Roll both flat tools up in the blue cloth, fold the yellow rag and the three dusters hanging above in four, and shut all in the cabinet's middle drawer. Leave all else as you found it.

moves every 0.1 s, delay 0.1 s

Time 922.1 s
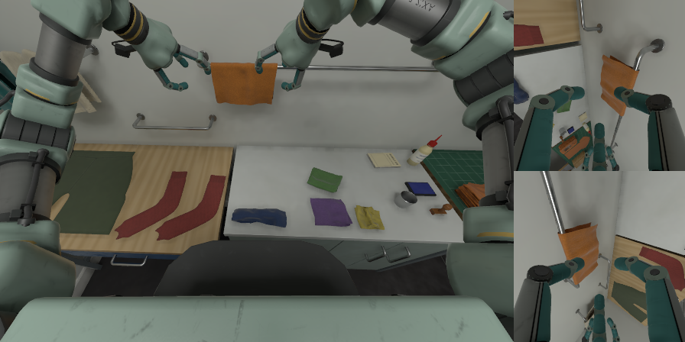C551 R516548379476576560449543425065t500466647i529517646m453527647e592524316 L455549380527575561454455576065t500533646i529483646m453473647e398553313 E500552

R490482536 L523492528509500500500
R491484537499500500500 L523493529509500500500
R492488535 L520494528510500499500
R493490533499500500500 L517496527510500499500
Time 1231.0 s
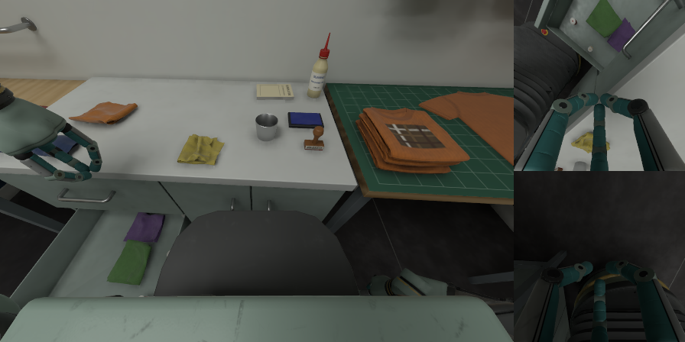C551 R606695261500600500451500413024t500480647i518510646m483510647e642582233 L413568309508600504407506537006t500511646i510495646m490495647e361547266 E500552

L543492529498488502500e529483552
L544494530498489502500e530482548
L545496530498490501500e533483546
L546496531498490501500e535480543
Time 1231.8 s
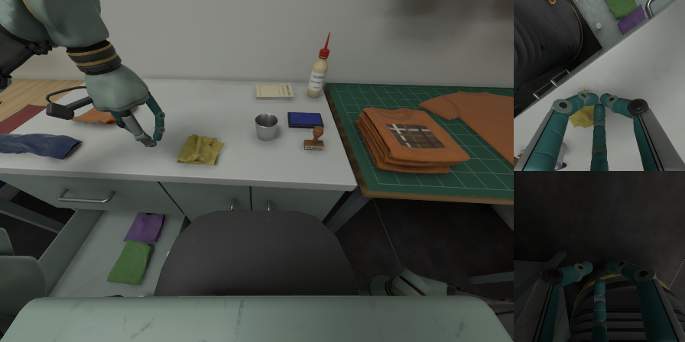C551 R606695260500600500451500413024t500480647i518510646m483510647e641582233 L444565330503600500401503512006t500511646i510495646m490495647e384535300 E500552

L529509518500494502500
L524512515500495501500e520501517
L518512510500497501500
L512509507500498500500
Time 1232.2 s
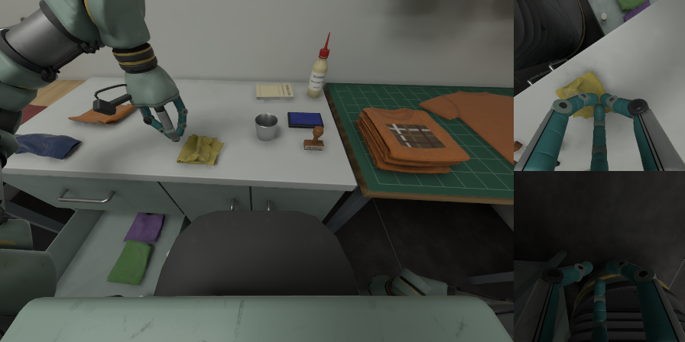C551 R606695260500600500451500413024t500480647i518510646m483510647e641582233 L452569335502600500400502506006t500511646i510495646m490495647e392535307 E500552

hold
L502502501
L500500500
hold
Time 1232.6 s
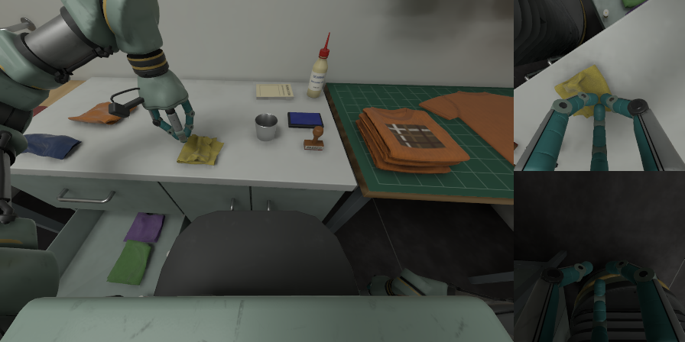C551 R606695260500600500451500413024t500480647i518510646m483510647e641582233 L454570336502600500400502505006t500511646i510495646m490495647e393535308 E500552

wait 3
L498499498
hold
hold
L499499499
hold
hold
Lt500506499i499500500m501501500
hold
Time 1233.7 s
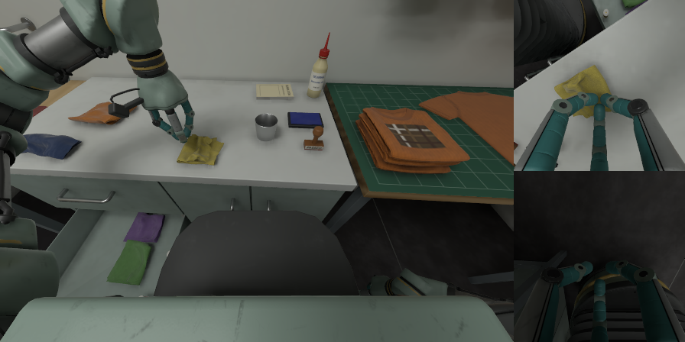C551 R606695260500600500451500413024t500480647i518510646m483510647e641582233 L454570336502600500400502505006t500511646i510495646m490495647e393536308 E500552

Lt500506499
Lt500508500
Lt500509500
Lt500510501
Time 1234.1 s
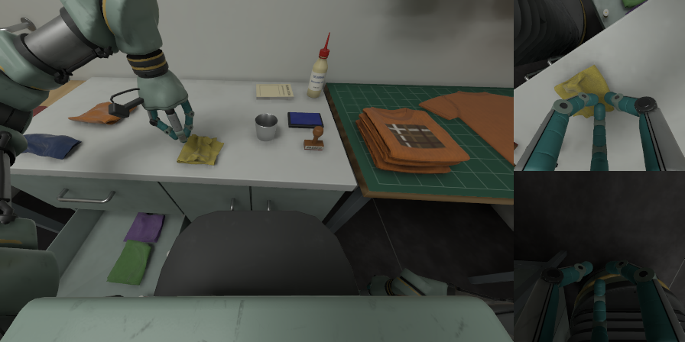C551 R606695260500600500451500413024t500480647i518510646m483510647e641582233 L454570336502600500400502505011t500520646i509495646m491495647e393536308 E500552

Lt500511501
Lt500512501
Lt500511500
Lt500511500
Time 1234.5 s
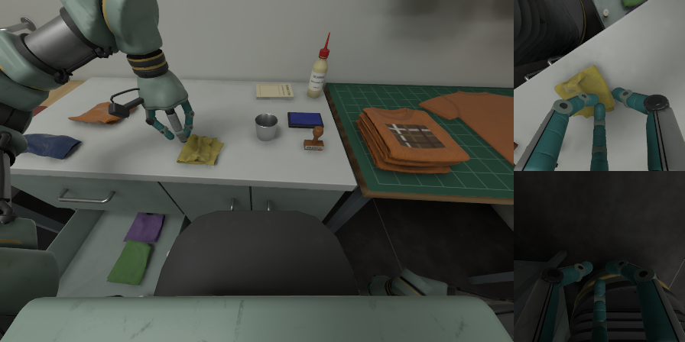C551 R606695260500600500451500413024t500480647i518510646m483510647e641582233 L454570336502600500400502505020t500535647i509495646m491495647e393536308 E500552

Lt500509500
hold
hold
hold
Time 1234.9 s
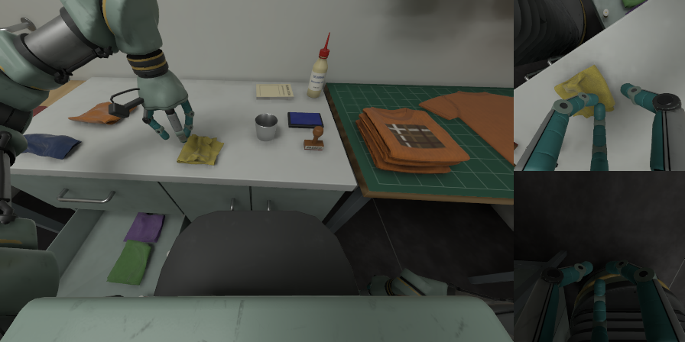C551 R606695260500600500451500413024t500480647i518510646m483510647e641582233 L454570336502600500400502505027t500545647i509495646m491495647e393536308 E500552

L500504500
L500509500
L501514501501500501500
L501515501501501501500
L501516501
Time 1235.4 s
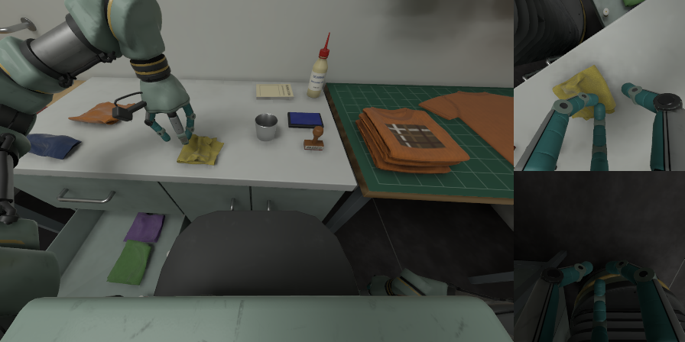C551 R606695260500600500451500413024t500480647i518510646m483510647e641582233 L454573337501600500400501505027t500545647i509495646m491495647e393538309 E500552

L502517501
L501516501500501500500
L501513500
L500508500
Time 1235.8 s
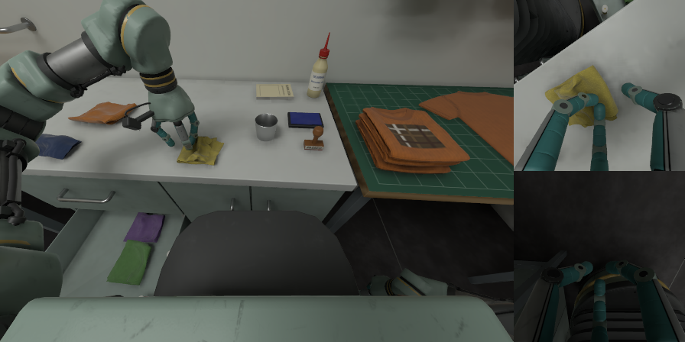C551 R606695260500600500451500413024t500480647i518510646m483510647e641582233 L455579337501600500400501506027t500545647i509495646m491495647e393542309 E500552

hold
L500501499
hold
hold
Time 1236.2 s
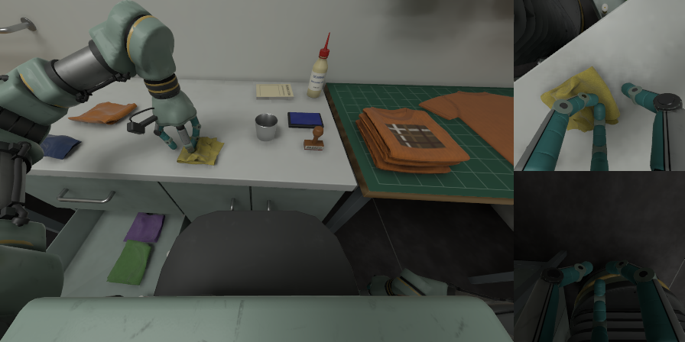C551 R606695260500600500451500413024t500480647i518510646m483510647e641582233 L455580338501600500400501507027t500545647i509495646m491496646e393542309 E500552

hold
Lt500491501
Lt500494502
Lt500494502
Lt500494502
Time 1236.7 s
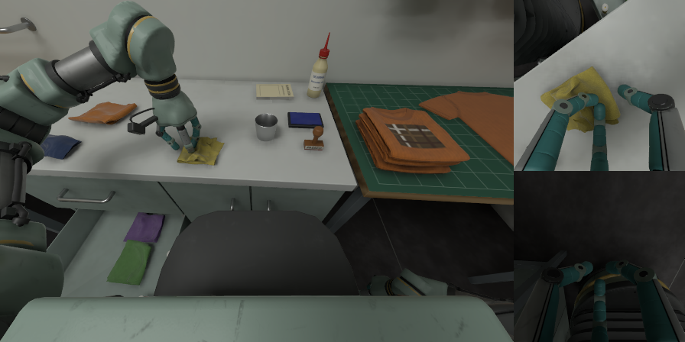C551 R606695260500600500451500413024t500480647i518510646m483510647e641582233 L455581337501600500400501507023t500539648i509495646m491496646e393542309 E500552

Lt500493501
Lt500491500
Lt500491500
Lt500491500
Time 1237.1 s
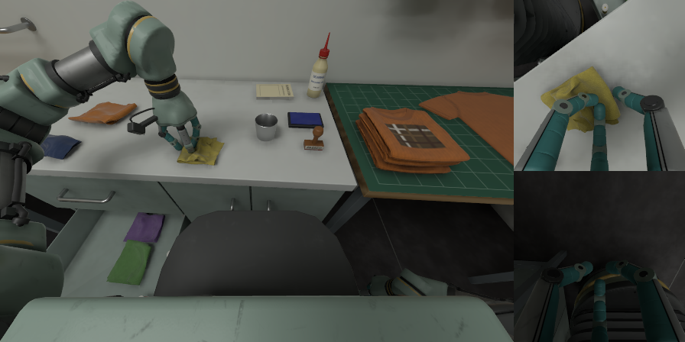C551 R606695260500600500451500413024t500480647i518510646m483510647e641582233 L455580338501600500400501507016t500528649i509495646m491496646e393542309 E500552

Lt500490499
Lt500490499
Lt500489497
Lt500488496
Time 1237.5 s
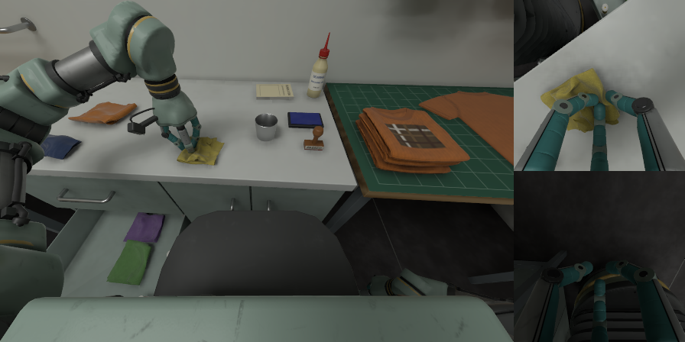C551 R606695260500600500451500413024t500480647i518510646m483510647e641582233 L455580337501600500400501507008t500516648i509495646m491496646e393542309 E500552

Lt500488496
Lt500490497
hold
Lm500501500
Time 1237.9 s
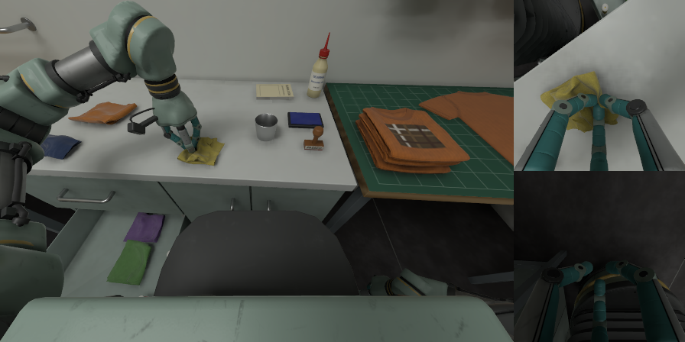C551 R606695260500600500451500413024t500480647i518510646m483510647e641582233 L455580337501600500400501507004t500508646i508493647m492493647e393542309 E500552

Lt500501500i497504500m504504500
hold
Li496504500m505504500
Li495504499m506504499
Li494504499m506504499
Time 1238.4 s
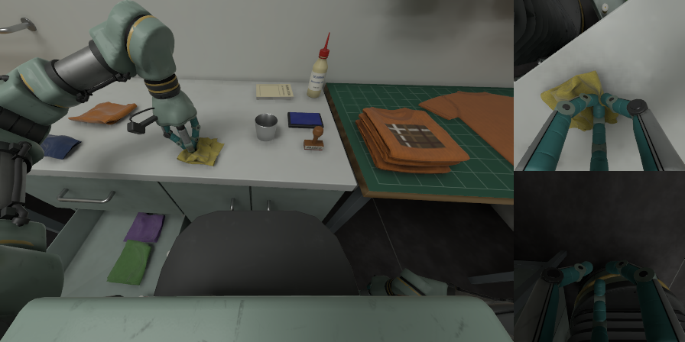C551 R606695260500600500451500413024t500480647i518510646m483510647e641582233 L455580338501600500400501507002t500511647i507495648m494496648e393542310 E500552

Li493504498m502502498
Lt500494498i493504496m507505496
Lt500488494i486508490m515509490
Lt500482490i479512484m522513484
Lt500481490i477514483m524514482
Lt500481490
hold
Li478514483
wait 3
L499497499
L500493499
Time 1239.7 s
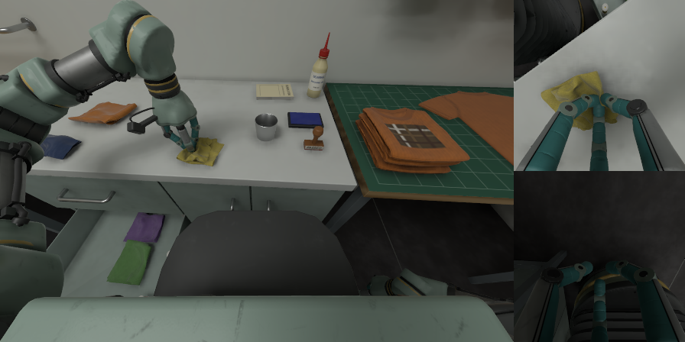C551 R606695260500600500451500413024t500480647i518510646m483510647e641582233 L455580338501600500400501507000t500511647i505496648m495496648e393542309 E500552

L501488499
L502484499501501499500
L502482498
L502482498
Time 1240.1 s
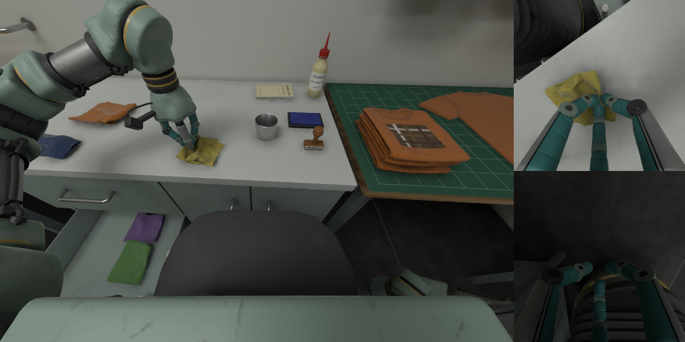C551 R606695260500600500451500413024t500480647i518510646m483510647e641582233 L456577338501600501400501507000t500511647i505496648m495496648e394540310 E500552

L501482498
L501482499501500499500
L501481499
L501482499501501498500
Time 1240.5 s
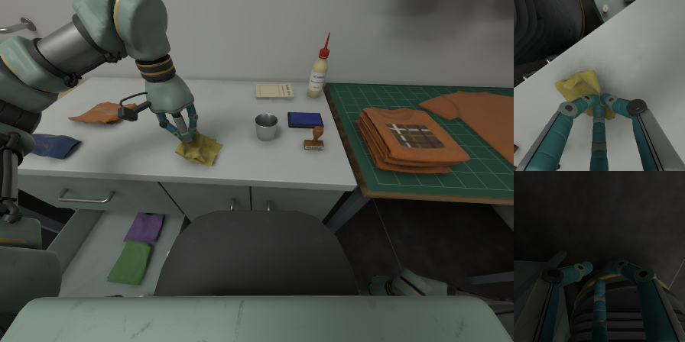C551 R606695260500600500451500413024t500480647i518510646m483510647e641582233 L456571337502600502400502508000t500511647i505496648m495496648e394536309 E500552

L501484498
L501488498
L500492499
L500495499
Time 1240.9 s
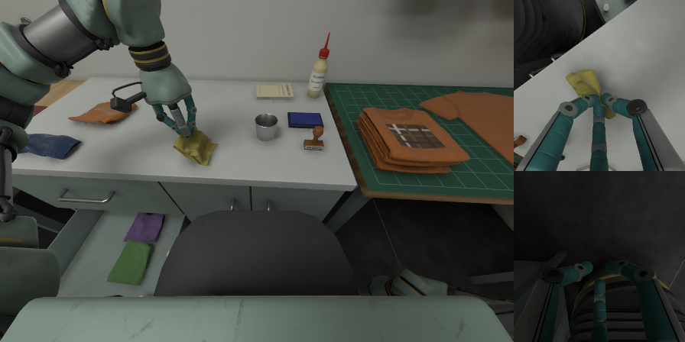C551 R606695260500600500451500413024t500480647i518510646m483510647e641582233 L457566337503600502400503509000t500511647i505496648m495496648e395533309 E500552

hold
hold
hold
L498493498500501500500
L497486498501502499500
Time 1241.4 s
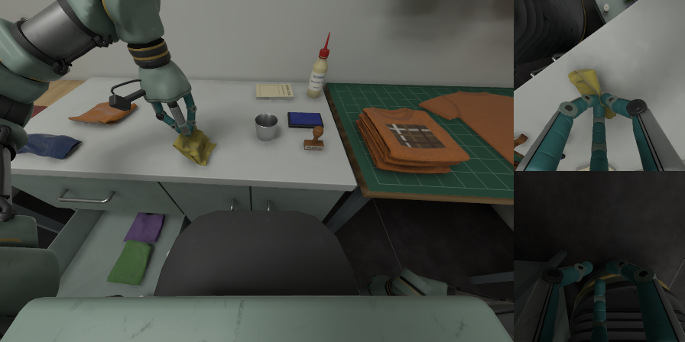C551 R606695260500600500451500413024t500480647i518510646m483510647e641582233 L457566337503600502400503509000t500511647i505496648m495496648e395533309 E500552

L495479497501503499500
L495475496501503499500
L495474496501503499500
L495474496501503499500
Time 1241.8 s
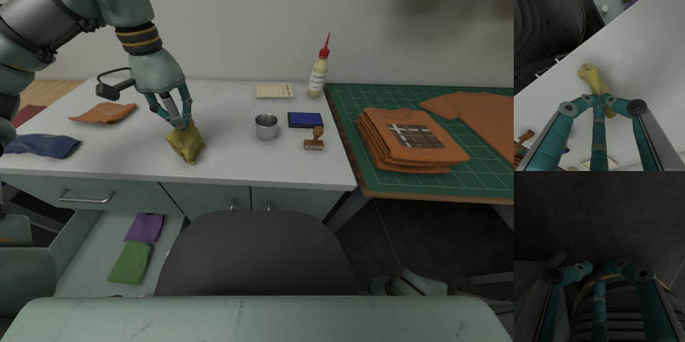C551 R606695260500600500451500413024t500480647i518510646m483510647e641582233 L456559336504600503401504512000t500511647i505496648m495496648e394528307 E500552

L495476496501503499500
L495479496501503499500
L497486497
L498492498
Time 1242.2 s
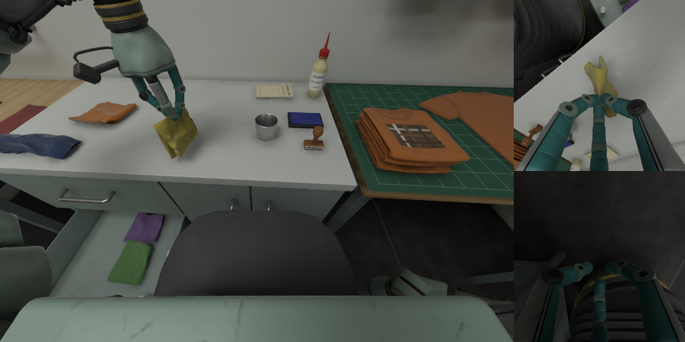C551 R606695260500600500451500413024t500480647i518510646m483510647e641582233 L455552335505600504401505515000t500511647i505496648m495496648e394523305 E500552

hold
hold
hold
hold
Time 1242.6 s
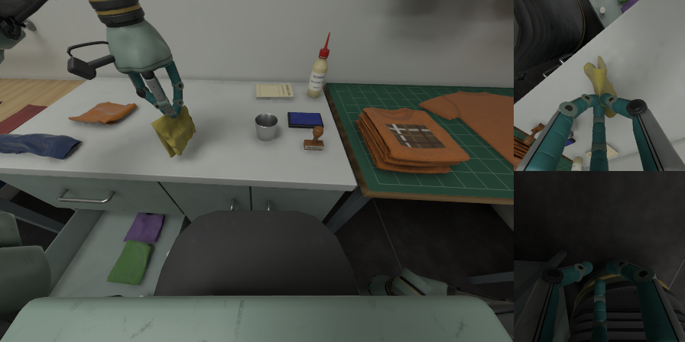C551 R606695260500600500451500413024t500480647i518510646m483510647e641582233 L455552335505600504401505515000t500511647i505496648m495496648e394523305 E500552

hold
hold
hold
hold
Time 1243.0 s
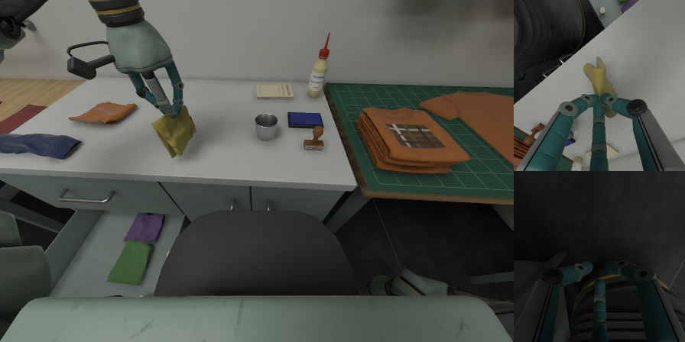C551 R606695260500600500451500413024t500480647i518510646m483510647e641582233 L455552335505600504401505515000t500511647i505496648m495496648e394523305 E500552

hold
hold
hold
hold
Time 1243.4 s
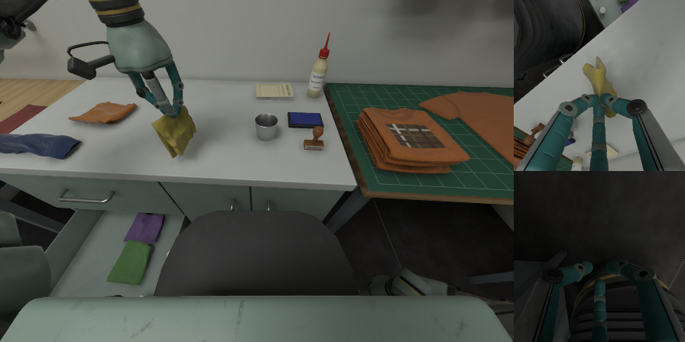C551 R606695260500600500451500413024t500480647i518510646m483510647e641582233 L455552335505600504401505515000t500511647i505496648m495496648e394523305 E500552

hold
L498499497
L498499493
L496499487
L495499482501501499500
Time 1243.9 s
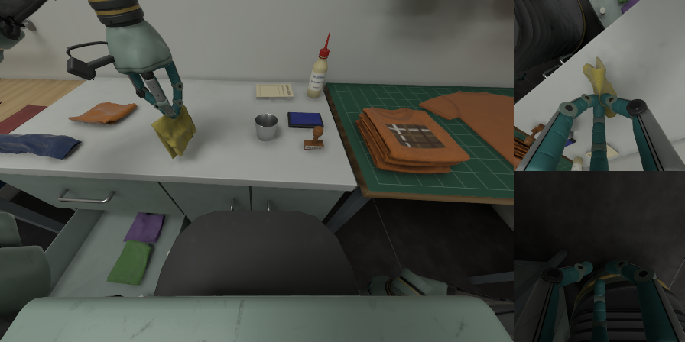C551 R606695260500600500451500413024t500480647i518510646m483510647e641582233 L454552334505600504401505515000t500511647i505496648m495496648e393523305 E500552

L493499475
L490500471502501499500
L488500466502501499500
L485500463502501499500
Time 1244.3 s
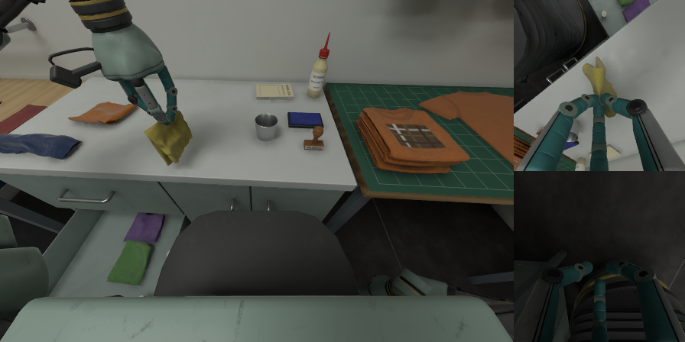C551 R606695260500600500451500413024t500480647i518510646m483510647e641582233 L452552327506600505402505516000t500511647i505496648m495496648e389525302 E500552

L483500461502502499500
L481501461502502498500
L479502461502502498500e477513480
L476504462502503498500
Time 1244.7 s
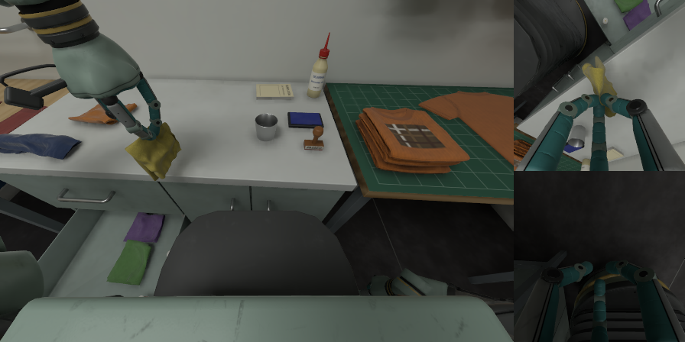C551 R606695260500600500451500413024t500480647i518510646m483510647e641582233 L447552315508599508402507518000t500511647i505496648m495496648e381528296 E500552

L473508463502504498500
L469513464502505498500
L467518467502506498500
L465522470502506498500
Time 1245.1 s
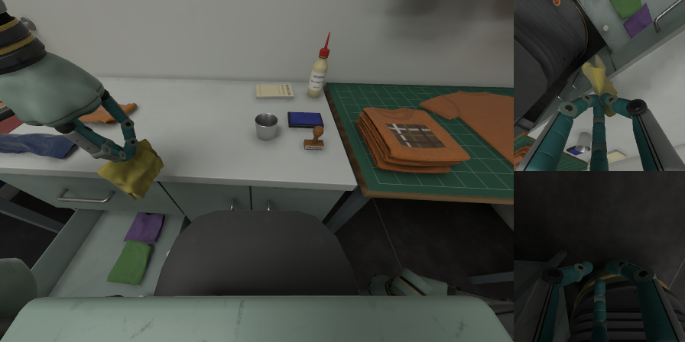C551 R606695260500600500451500413024t500480647i518510646m483510647e641581233 L439555303511599510403508523000t500511647i505496648m495496648e371533285 E500552

L466524475502507498500
L468526479502508498500
L471529484502509499500
L473533487502510499500
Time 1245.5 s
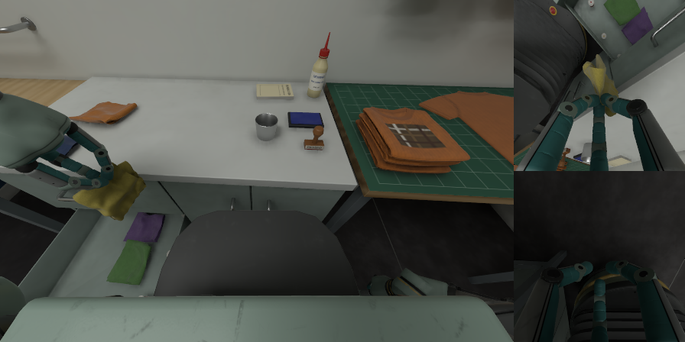C551 R606695261500600500451500413024t500480647i518510646m483510647e642581233 L428563296514598512405510531000t500511647i505496648m495496648e362541267 E500552

L474536490502511500500
L474539491502512500500
L475541492502512500500
L475542492502511500500
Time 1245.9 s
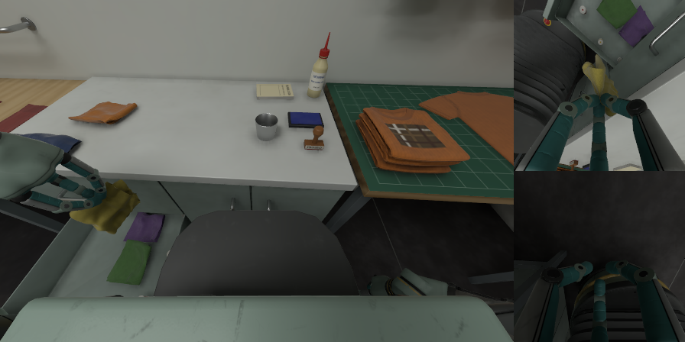C551 R606695261500600500451500413024t500480647i518510646m483510647e642581233 L420575293516598512410510543000t500511647i505496648m495496648e357546247 E500552

L474541493502512500500
L474540493503512500500
L473538494504514501500
L472538494504515501500
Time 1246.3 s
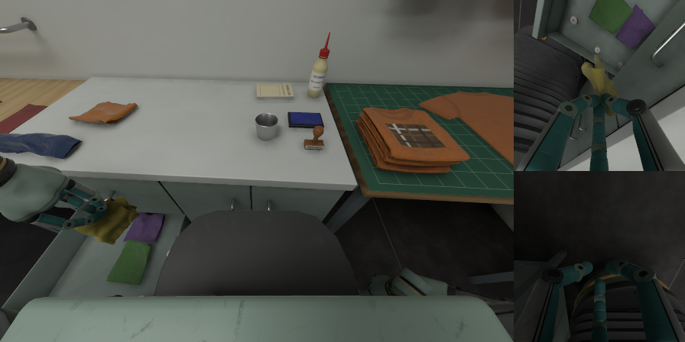C551 R606695261500600500451500413024t500480647i518510646m483510647e642581234 L411589291518598511417509555000t500511647i505496648m495496648e356545230 E500552

L471537494504516501500
L471537495505516501500
L471537495505516502500
L470536495505517502500
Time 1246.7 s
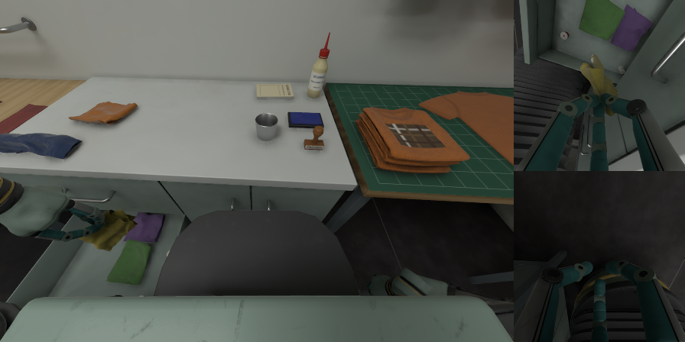C551 R606695261500600500451500413024t500480647i518510646m483510647e642581234 L402602289519597513428505569000t500510647i505496648m495496648e358542219 E500552

L469536495505517502500
L469535495505517502500
L469534494505517502500e503499490
L468533494504516502500e501501491
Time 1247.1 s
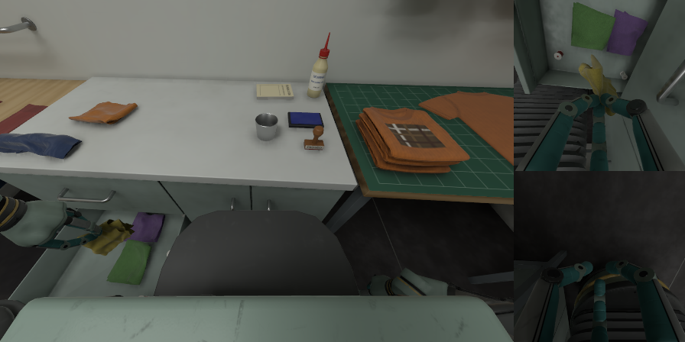C551 R606695261500600500451500413024t500480647i518510646m483510647e642582234 L393614288520597514442500582000t500510647i505496648m495496648e359540214 E500552

L467532493504516502500
L466531493503516503500
L465531491503516503500
L465530491502516503500
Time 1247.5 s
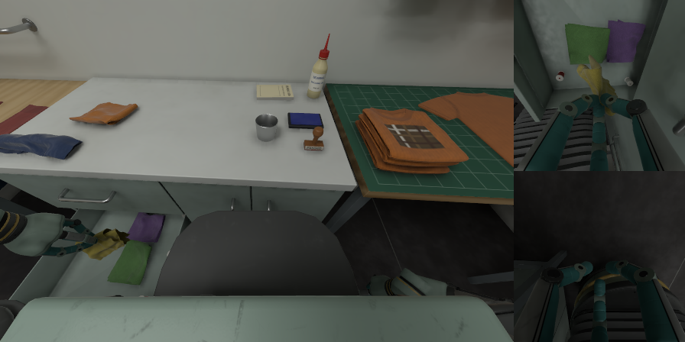C553 R605699259500600500451500413024t500480647i518510646m483510647e641586232 L381629284520597514458495591000t500510647i505496648m495496648e359545211 E500552

L464528490502516503500
L464528490502516503500
L463528489502516503500
L464528489502515503500
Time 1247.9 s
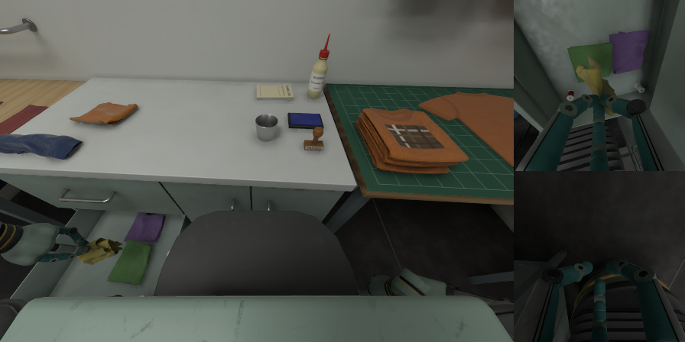C553 R605699259500600500451500413024t500480647i518510646m483510647e641586232 L370639281519597512475493597000t500510647i505496648m495496648e358546213 E500552

L464528490502514503500
L466527490502513503500
L467526490501510503500
L469525490501508503500
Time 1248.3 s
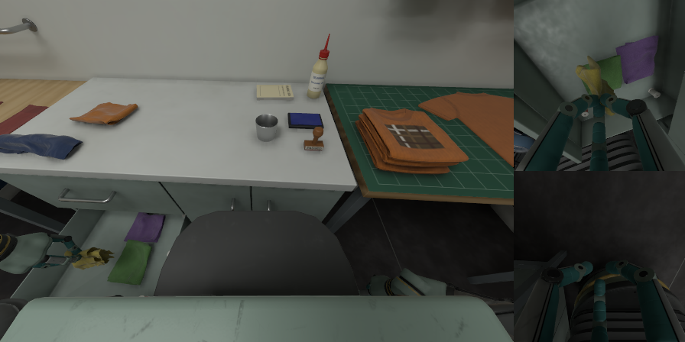C553 R606699259500600500451500413024t500480647i518510646m483510647e641586232 L359648278518598511489491599000t500510647i505496648m495496648e358547216 E500552

L471523491500506502500e497512512
L473521492500506502500e498511511
L476519493500505502500e498510511
L479517493500504502500e498509512
